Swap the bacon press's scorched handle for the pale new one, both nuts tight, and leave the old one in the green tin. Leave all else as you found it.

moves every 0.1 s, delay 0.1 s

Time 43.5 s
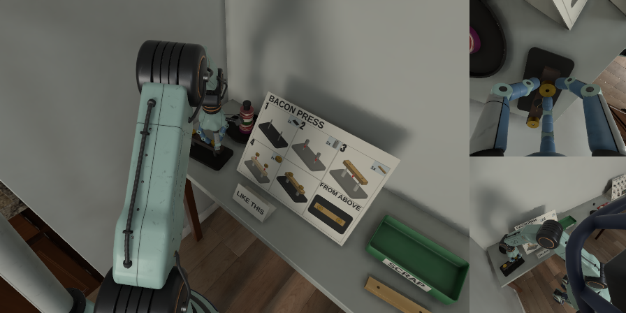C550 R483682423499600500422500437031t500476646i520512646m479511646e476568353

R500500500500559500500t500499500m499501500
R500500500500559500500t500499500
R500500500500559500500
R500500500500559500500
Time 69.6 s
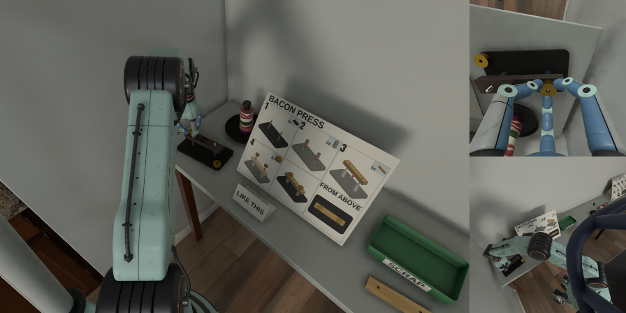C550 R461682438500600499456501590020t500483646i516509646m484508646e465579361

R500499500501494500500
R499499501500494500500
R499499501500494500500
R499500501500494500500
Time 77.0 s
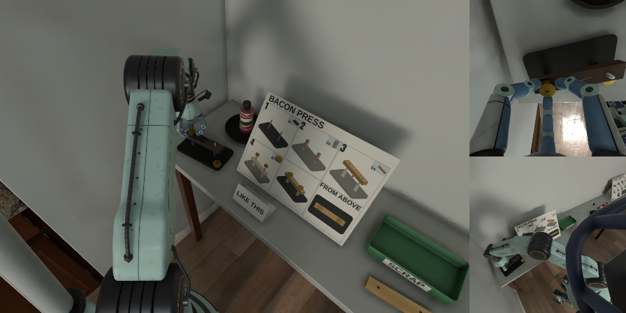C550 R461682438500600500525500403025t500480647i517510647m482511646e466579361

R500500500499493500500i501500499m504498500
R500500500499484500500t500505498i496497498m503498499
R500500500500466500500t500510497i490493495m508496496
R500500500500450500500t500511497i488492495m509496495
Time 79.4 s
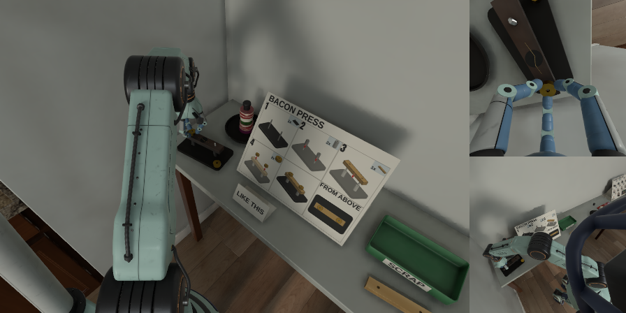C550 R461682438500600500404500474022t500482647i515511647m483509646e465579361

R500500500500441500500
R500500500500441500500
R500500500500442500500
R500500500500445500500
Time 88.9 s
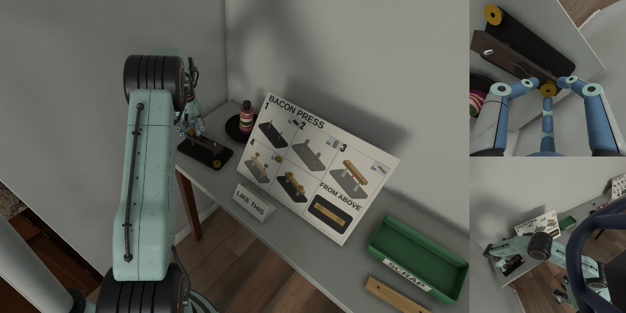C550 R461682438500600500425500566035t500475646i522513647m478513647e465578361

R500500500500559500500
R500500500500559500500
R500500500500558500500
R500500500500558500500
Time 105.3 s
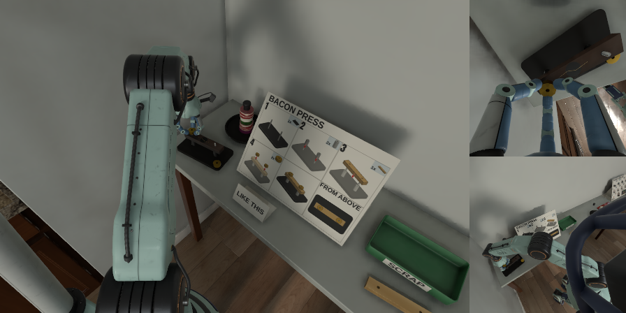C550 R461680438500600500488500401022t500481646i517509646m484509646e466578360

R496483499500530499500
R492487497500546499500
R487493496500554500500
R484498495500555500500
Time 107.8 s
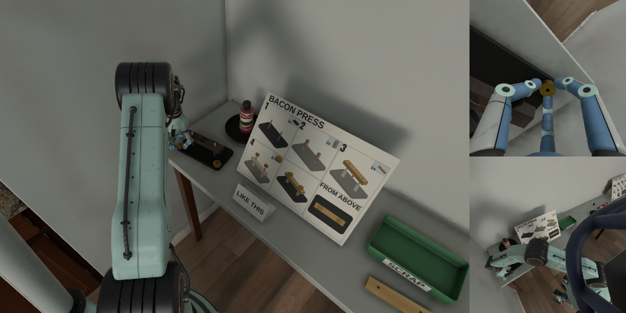C550 R449695434500600499412500548025t500479647i518510647m483510646e459583363

R500482500t500482500i515509499m485509500
R500472500t500481500i517510499m483510500
R500467500t500486500i513509500m486508500
R502468500500504500500
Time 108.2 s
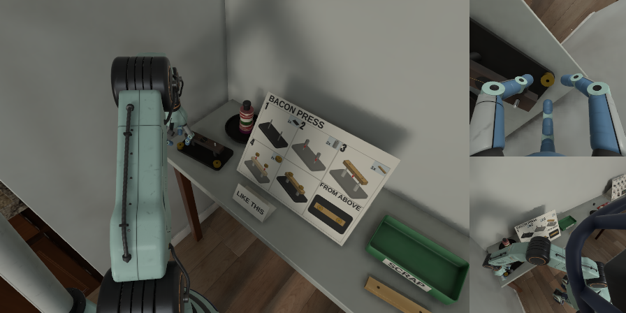C550 R449684434500600500412500548061t500460647i533519646m467519646e460577360

R505474500500510500500i502502500
R511481499500523500500
R517487498500537500500
R521494497500546500500
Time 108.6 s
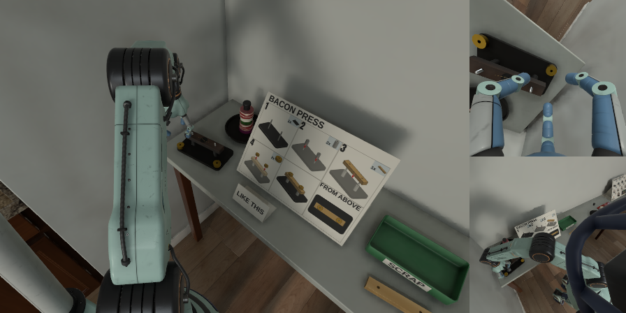C550 R453675433500600500434500575065t500459647i535521647m465520646e462572357

R523499498500551500500
R524502498500553500500
R524503498500553500500
R524503497500551500500
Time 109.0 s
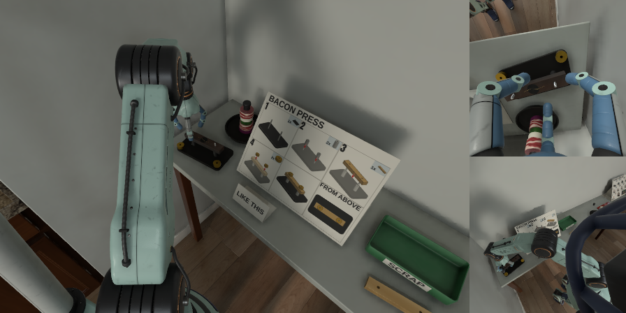C550 R464675432500600500507500600066t500459647i535521647m465520646e467571356

R523502497500545500500
R518501498500531500500
R512501499500518500500
R506501499500508500500
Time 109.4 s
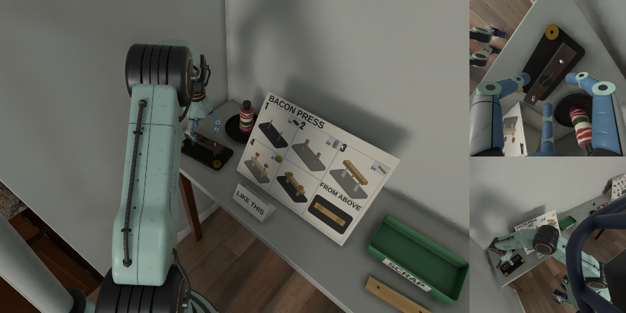C550 R472676432500600500553500585066t500459647i535521647m465520646e471571356

hold
R501500500
hold
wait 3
R500508500
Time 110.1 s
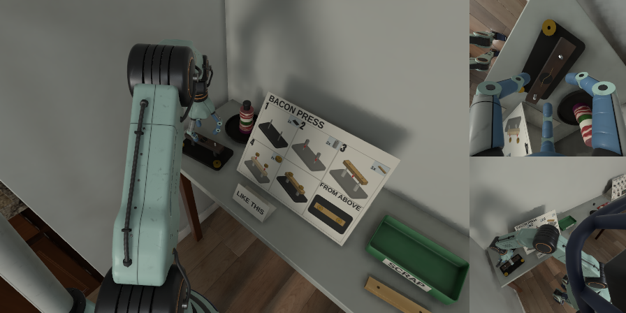C550 R472676431500600500555500584066t500459647i535521647m465520646e471571356

R500517500
R500522500
R500522500
R501515500
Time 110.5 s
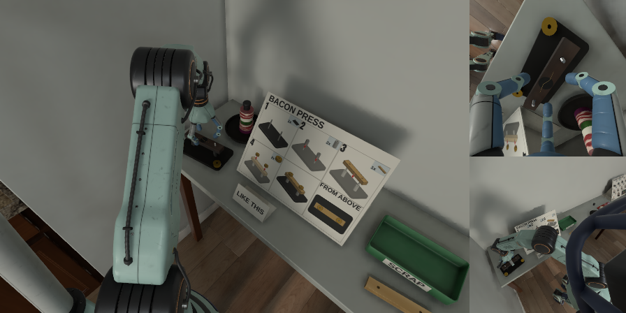C550 R472684431500600500555500584066t500459647i535521647m465520646e471575358

R501508500
R500503500
hold
hold
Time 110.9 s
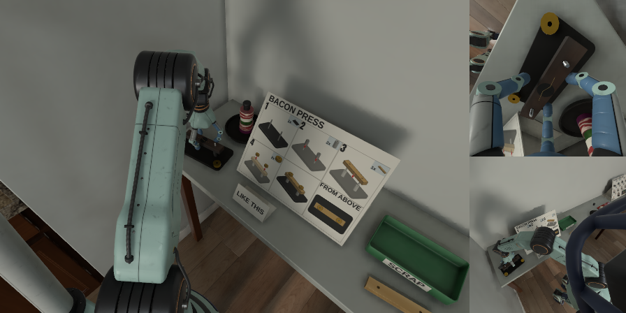C550 R473687431500600500555500584066t500459647i535521647m465520646e471576359

Rt500510500i494496500m506496500
Rt500508502m506497501
Rt500508501i494496500m506497500
Rt500509500i494496500m506496500
Rt500511499i494497501m506496500
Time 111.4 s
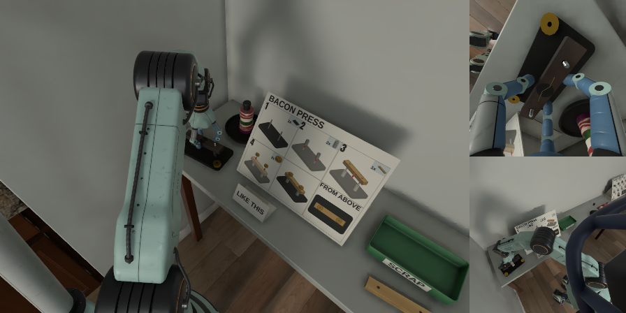C550 R473687431500600500555500584053t500467648i530518647m470518647e471576359

Rt500510499i495496501m506496500
Rt500508499i495496500m506495499
Rt500511497i493493498m507493498
Rt500514495i492491497m507492497
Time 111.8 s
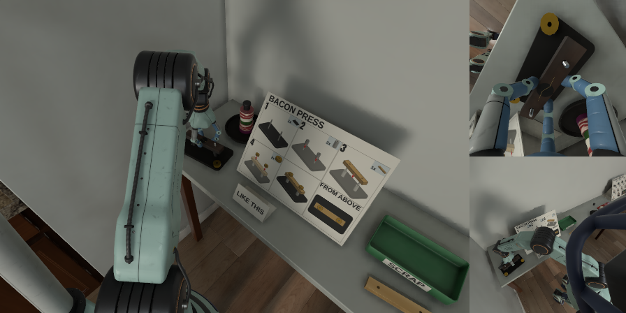C550 R473687431500600500555500584040t500476648i525516648m475516647e471576359

Rt500516494i493490497m507490497
Rt500517493i495489497m506489497
hold
R500499500
R500493500
R500486500
R500482500
R500480500
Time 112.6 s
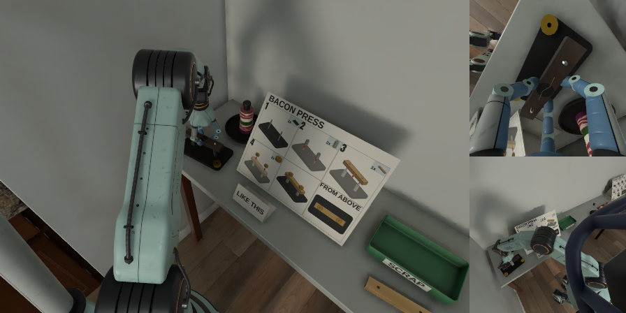C550 R473684431500600500555500584040t500476648i525516648m475516647e471574358

R500476500
R502471498
R511469489
R521469478
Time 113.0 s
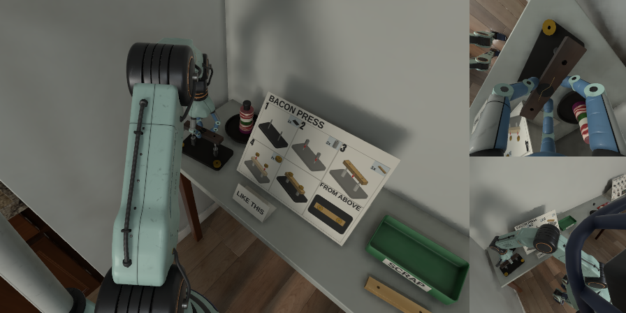C550 R473673431500600500555500584040t500476648i525516648m475516647e471569354

R530476468499501499500
R535486463
R537492461
R539494460
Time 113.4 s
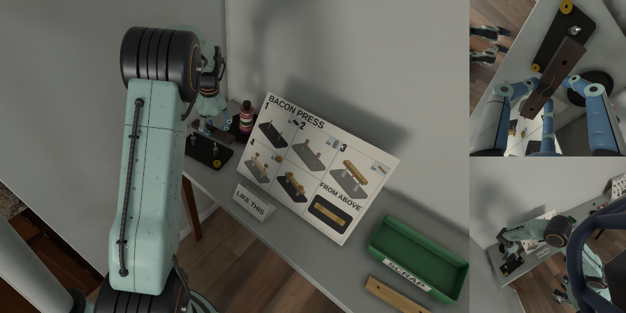C550 R485663419501600500556499583040t500476648i525516648m475516647e476558343

R539495460
R538495460499501500500
R538495460
R538495461500501500500
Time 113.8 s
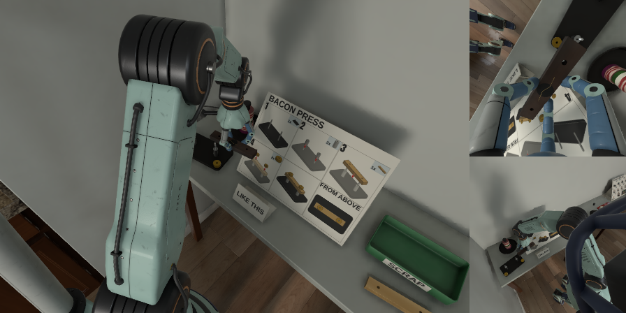C550 R504660399500600500556500583040t500476648i525516648m475516647e483548329

R538495460500502500500
R538495460
R538495461499501499500
R539495460499502499500
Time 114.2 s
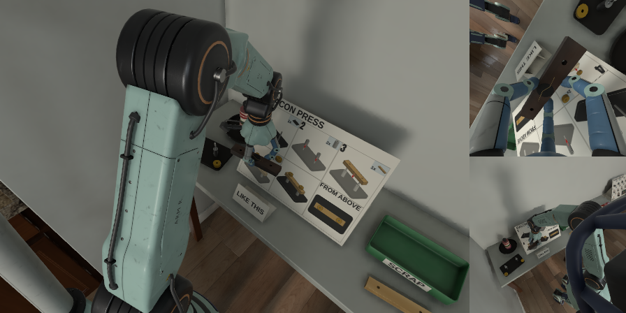C550 R519659384500600501558499582040t500476648i525516648m475516647e486544321

R538495460
R538495460499502500500
R538495460
R539495461499502499500
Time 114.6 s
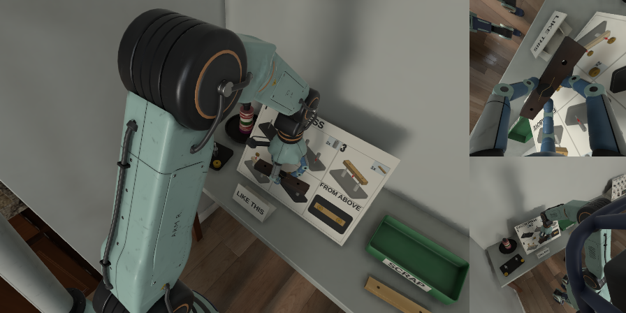C550 R538656364500600501560500580040t500476648i525516648m475516647e490542312

R538495462499502499500
R539495462499502499500
R541496463499502499500
R543497466499502500500
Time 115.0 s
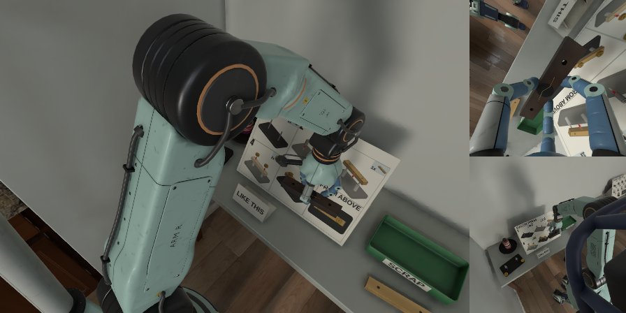C550 R555654347500600501562499578040t500476648i525516648m475516647e496542307

R547499471
R550501477499502499500
R552503484
R554504489
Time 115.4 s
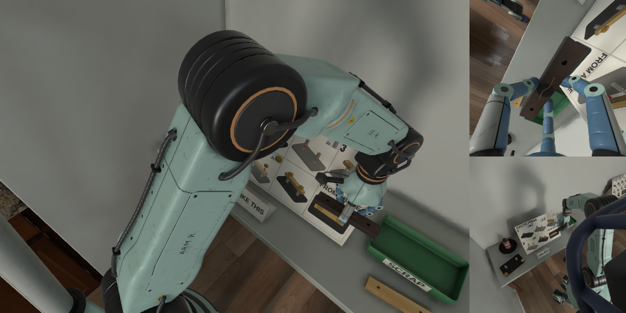C550 R576654335500600500564500577040t500476648i525516648m475516647e509548307

R555505492500501499500
R555505493500502499500
R554505493
R554506493500501499500
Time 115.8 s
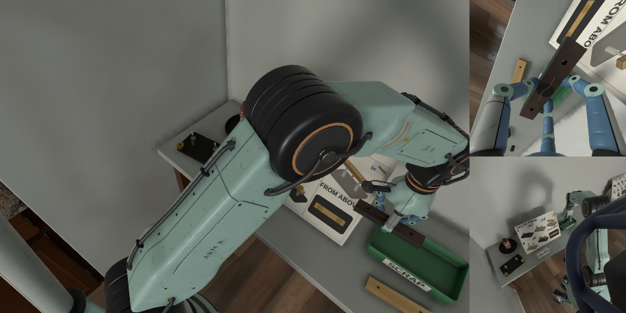C550 R600656331500600500566500575040t500476648i525516648m475516647e526560307

R554511493
R550518494
R539531495500501499500
R526543497
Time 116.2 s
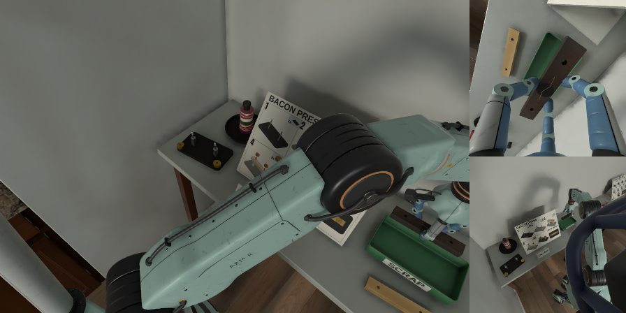C550 R620660328500600500566500575040t500476648i525516648m475516647e539575307

R513545500
R504539501
R499528501
R499516501
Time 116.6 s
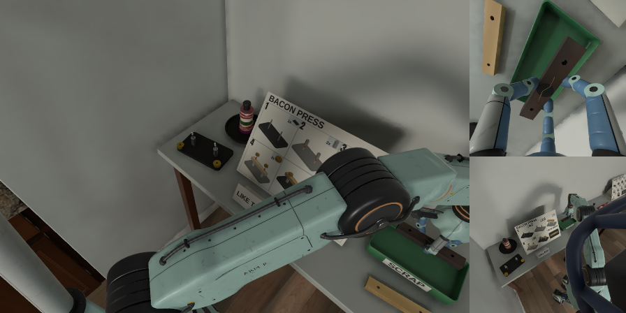C550 R627680327500600500567500574040t500476648i525516648m475516647e547590307

R500508501
R500504500
hold
hold
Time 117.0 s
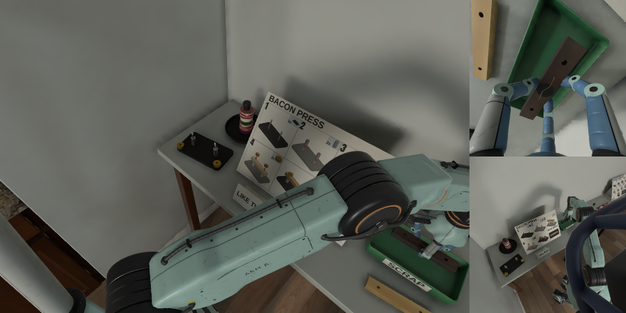C550 R627683328500600500567500575040t500476648i525516648m475516647e547591307

hold
R500507500
R500516500
R500525501
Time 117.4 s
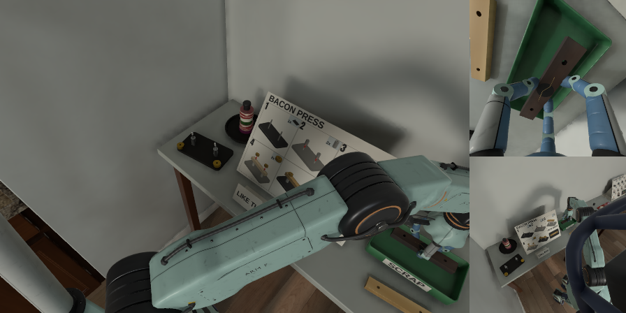C550 R627685327501600500567500574040t500476648i525516648m475516647e548592307

R500528501
R500523500
R500516499
R500509500
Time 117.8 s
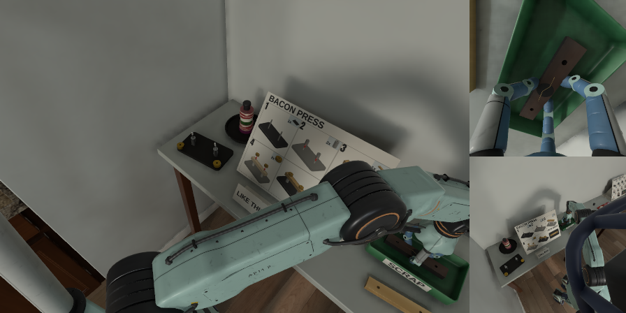C550 R627696328500600500567500574040t500476648i525516648m475516647e550598308

R500504500
R500502500
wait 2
Rt500502500i500499500m500499500
Rt500499500i499500500m501500500
Rt500498500i502501500m498501500
R500500500t500496500i504501500m496501500
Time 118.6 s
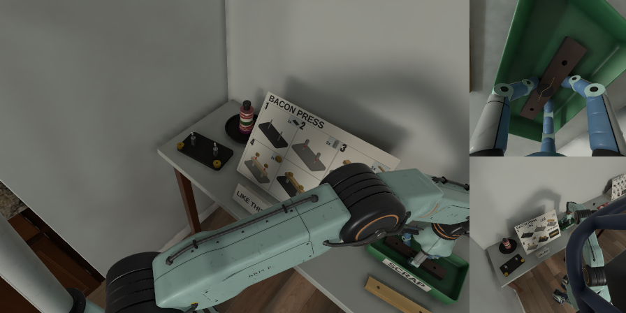C550 R627697328501600500567500574042t500475648i525517648m475517648e550599308

R500492500t500488499i510504499m490504499
R500482499t500482498i514506499m485506499
R499471499t500488498i508503499m491504499
R497464496t500495499i503500499m497501499
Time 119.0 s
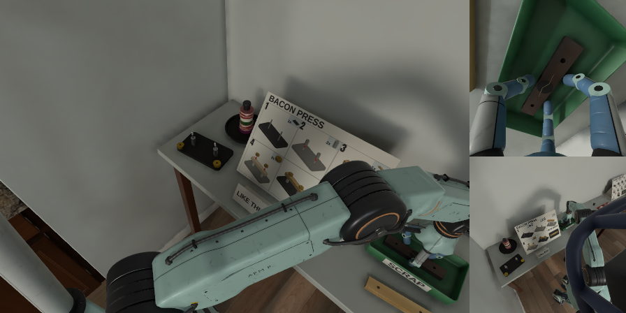C550 R627692327501600500567500574066t500460647i536522647m464521647e549594308

R488467485500499501500m502499500
R478476472500498501500t500501500i499499500
R472490464500496500500m501499500
R469500461500495500500i499500500
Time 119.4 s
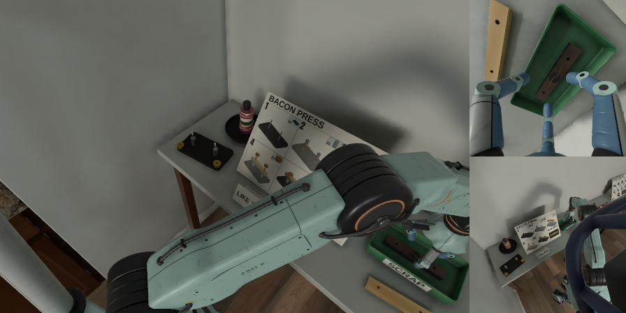C550 R622681321500600500566500575068t500458646i536521646m464521647e544582305

R470507462500495501500
R472511465499495501500
R479516473499496501500
R487519483500497501500
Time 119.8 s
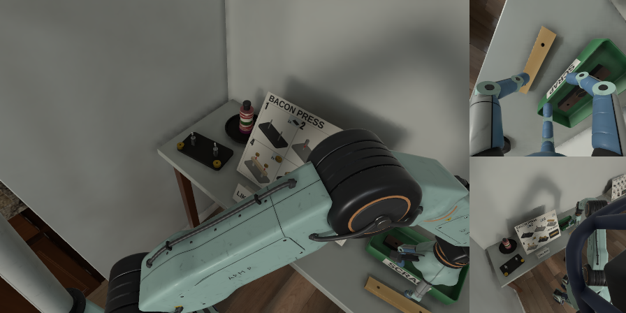C550 R609683305501600500560499580067t500458646i536521647m464521646e538570298

R494516492
R498510498
R500506500499500500500
hold
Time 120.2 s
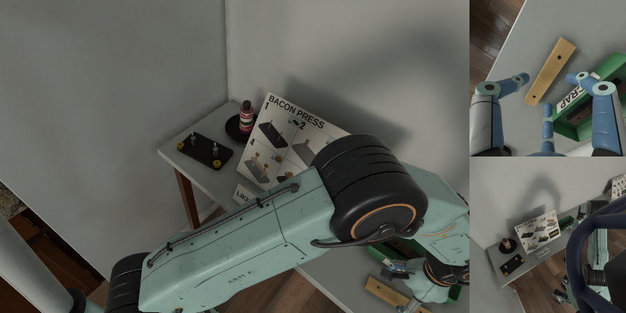C550 R606690300500600501557500582067t500458646i536521647m464521646e539571296

R500501500
hold
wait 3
R501507500
R501514499
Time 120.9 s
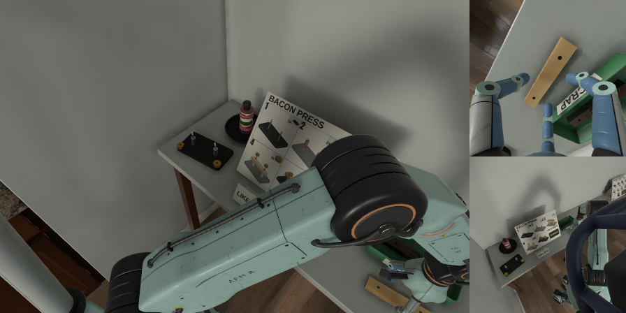C550 R606691300500600500557500582067t500459646i536521647m464521646e540572296

R501517499
R500516500
R500511500
R500506500
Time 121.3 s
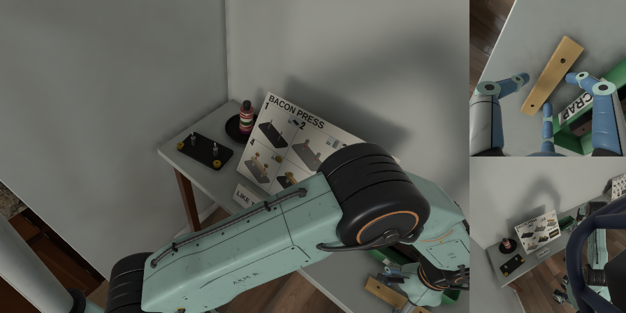C550 R606697300500600500557500582067t500459646i536521647m464521646e542575297

R500503500
hold
hold
Rt500510500i493496500m506496500
Rt500507502i494496501m506496501
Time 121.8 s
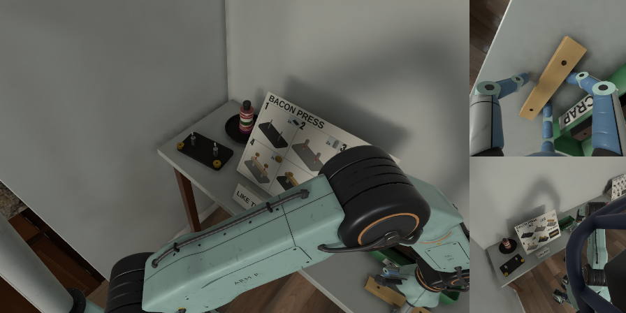C550 R606699300500600500557500582066t500459646i536521647m465521646e543576297

Rt500507502i494496501
Rt500508501i494496500m506496500
Rt500511499i494497499m506497499
Rt500511498
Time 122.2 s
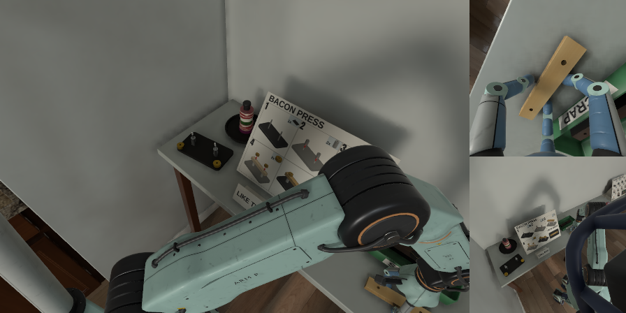C550 R606699300500600500557500582048t500470648i528516647m471516647e543576297

Rt500510498i497498499
Rt500512497i496496499m504496500
Rt500513497i495493499m505494500
Rt500514496i495491499m504492500
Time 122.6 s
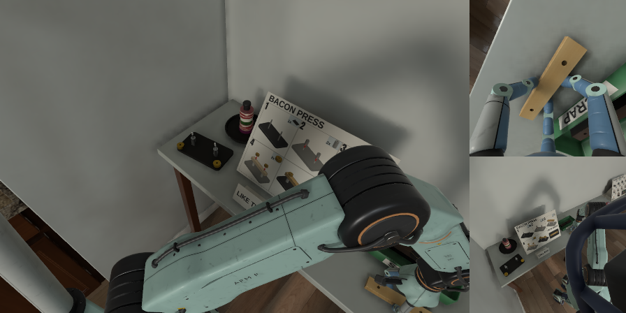C550 R606699300500600500557500582042t500476648i526517647m474517647e543576297

Rt500515494i495489498m505490498
Rt500517493i494487497m505488497
R500499500t500517492
R500491500
R500480500
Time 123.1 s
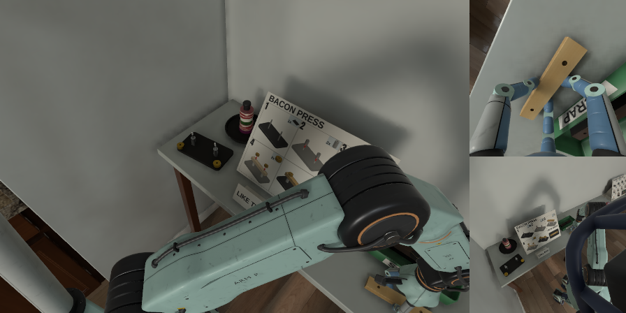C550 R606698300500600500557500582041t500476648i526517648m475517648e542575297

R499466500
R497456502
R489455511
R479460521
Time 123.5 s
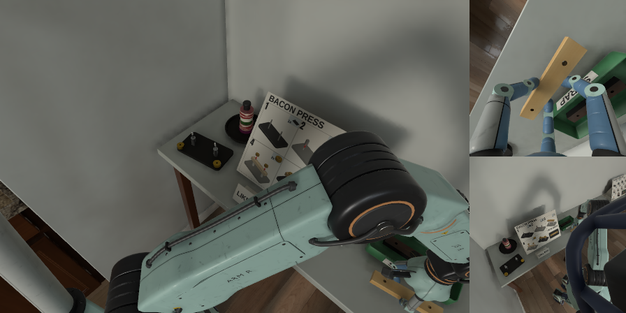C550 R605682301500600500557500582041t500476648i526517648m475517648e534565297

R470474530
R464487537
R461495539
R461498539
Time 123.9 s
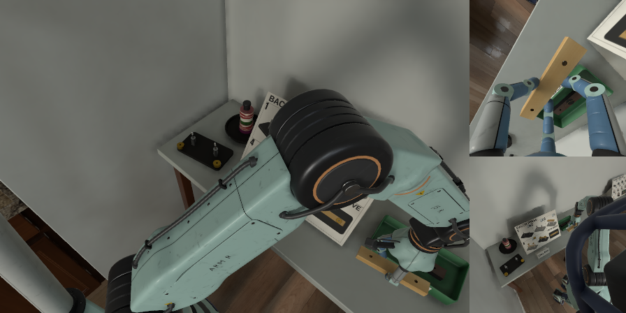C550 R591672314501600499557500582040t500476648i526517648m475517648e522555303

R460499540
R461499539
R460499539
R460499540501499501500
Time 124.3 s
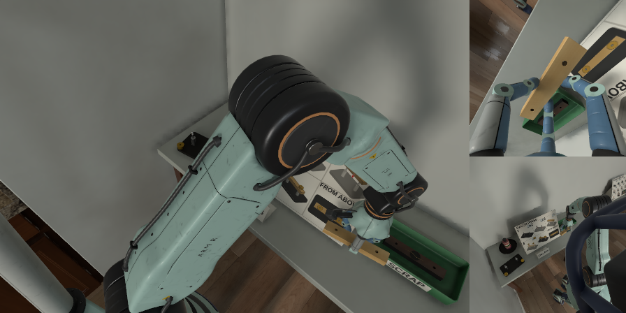C550 R573672332501600499557500582040t500476648i526517648m475517648e512550310

R461499540
R461499539
R461499540
R461499540
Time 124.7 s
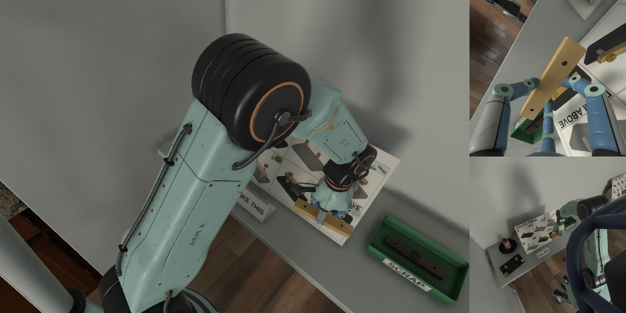C550 R556672349500600500557500582040t500476648i526517648m475517648e503548316

R461499540
R461499539501499500500
R460500539
R460500540
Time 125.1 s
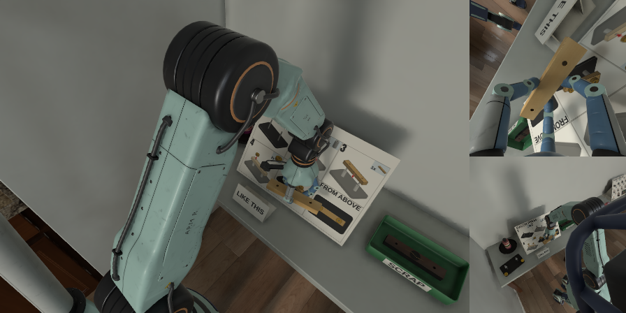C550 R539671366501600500556500583040t500476648i526517648m475517648e495547321

R461499540
R462499539
R461499539500499501500
R461499540
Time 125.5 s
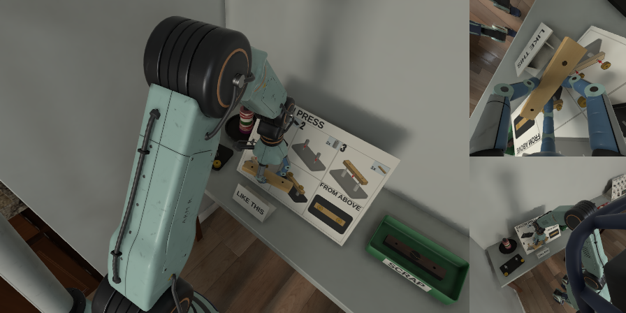C550 R523671381501600500556500583040t500476648i526517648m475517648e491549327

R461499540
R461499540
R461500539
R462500539
